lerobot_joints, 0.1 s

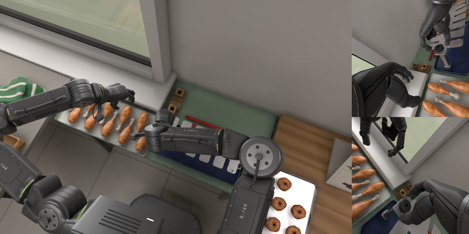R joints 109 4 -109 111 62 -70 102, 434 106 938, 1 0 -100, 97 26 1, 43, tips 13 12 105, 20 66 106, 6 67 106, -8 35 54, -18 33 47. L joints 123 80 -123 126 86 -50 13, 447 260 967, 0 0 -100, -82 57 0, 42, tips 12 -12 104, 20 -66 106, 5 -67 105, -8 -34 56, -18 -33 51. Torso joints 672. Base. Camera 172 -74 1839, 32 15 -93, 39 -92 -2
{"right_j1.pos": 109.1, "right_j2.pos": 3.8, "right_j3.pos": -109.5, "right_j4.pos": 110.9, "right_j5.pos": 62.0, "right_j6.pos": -70.0, "right_j7.pos": 101.8, "right_grip.pos": 53, "right_thumb_x.pos": 12.7, "right_thumb_y.pos": 11.6, "right_thumb_z.pos": 104.5, "right_index_x.pos": 19.6, "right_index_y.pos": 66.4, "right_index_z.pos": 105.7, "right_middle_x.pos": 5.5, "right_middle_y.pos": 67.1, "right_middle_z.pos": 105.8, "right_ring_x.pos": -8.2, "right_ring_y.pos": 34.7, "right_ring_z.pos": 54.1, "right_little_x.pos": -18.4, "right_little_y.pos": 33.2, "right_little_z.pos": 47.4, "left_j1.pos": 122.9, "left_j2.pos": 80.0, "left_j3.pos": -123.0, "left_j4.pos": 126.4, "left_j5.pos": 86.0, "left_j6.pos": -49.9, "left_j7.pos": 13.1, "left_grip.pos": 52, "left_thumb_x.pos": 12.5, "left_thumb_y.pos": -12.3, "left_thumb_z.pos": 104.5, "left_index_x.pos": 19.6, "left_index_y.pos": -66.4, "left_index_z.pos": 105.5, "left_middle_x.pos": 5.2, "left_middle_y.pos": -66.6, "left_middle_z.pos": 105.0, "left_ring_x.pos": -8.4, "left_ring_y.pos": -33.7, "left_ring_z.pos": 55.7, "left_little_x.pos": -18.0, "left_little_y.pos": -32.9, "left_little_z.pos": 50.5, "t1.pos": 671.6, "forward.pos": 0.0, "left.pos": 0.0, "turn_left.pos": 0.0}

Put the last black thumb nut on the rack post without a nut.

{"right_j1.pos": 112.9, "right_j2.pos": 11.0, "right_j3.pos": -108.3, "right_j4.pos": 116.1, "right_j5.pos": 64.9, "right_j6.pos": -69.0, "right_j7.pos": 97.8, "right_grip.pos": 53, "right_thumb_x.pos": 12.9, "right_thumb_y.pos": 10.9, "right_thumb_z.pos": 104.5, "right_index_x.pos": 19.6, "right_index_y.pos": 66.4, "right_index_z.pos": 105.7, "right_middle_x.pos": 5.5, "right_middle_y.pos": 66.3, "right_middle_z.pos": 105.8, "right_ring_x.pos": -8.2, "right_ring_y.pos": 34.9, "right_ring_z.pos": 54.2, "right_little_x.pos": -17.5, "right_little_y.pos": 33.2, "right_little_z.pos": 48.1, "left_j1.pos": 123.0, "left_j2.pos": 79.9, "left_j3.pos": -122.9, "left_j4.pos": 126.5, "left_j5.pos": 85.9, "left_j6.pos": -49.9, "left_j7.pos": 13.3, "left_grip.pos": 51, "left_thumb_x.pos": 12.6, "left_thumb_y.pos": -12.1, "left_thumb_z.pos": 104.1, "left_index_x.pos": 19.6, "left_index_y.pos": -65.8, "left_index_z.pos": 105.0, "left_middle_x.pos": 5.7, "left_middle_y.pos": -66.7, "left_middle_z.pos": 105.1, "left_ring_x.pos": -8.4, "left_ring_y.pos": -34.5, "left_ring_z.pos": 55.2, "left_little_x.pos": -17.7, "left_little_y.pos": -33.0, "left_little_z.pos": 50.8, "t1.pos": 671.4, "forward.pos": 0.0, "left.pos": -0.2, "turn_left.pos": 0.0}
